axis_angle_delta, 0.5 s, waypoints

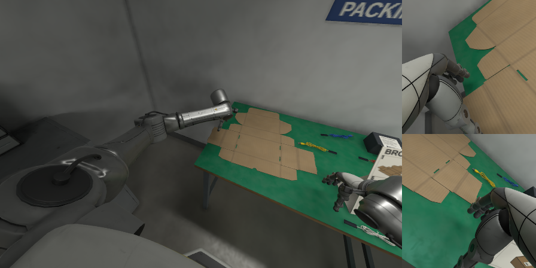R 575 -312 898, -7 0 -100, 99 9 -7, 98, tips 9 -7 134, 25 107 136, 7 106 136, -11 107 131. L 787 221 886, -13 -1 -99, -99 -9 13, 104, tips 9 10 133, 25 -112 135, 7 -113 135, -11 -113 131. Base. Head 27 45. Camera 128 36 1471, 63 32 -71, 45 -89 0

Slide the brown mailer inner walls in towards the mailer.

right position: 11.2 3.4 -0.7; rotation: -0.16 0.97 0.19 2.1; gripper: 10.4; thumb: -0.1 -0.3 -0.1; index: 0.0 0.5 -0.1; middle: 0.0 0.6 0.0; ring: 0.0 0.6 0.0
left position: 0.1 0.0 0.0; rotation: -0.91 0.41 -0.02 0.1; thumb: 0.0 0.0 0.0
base: 0.0 0.0 0.0
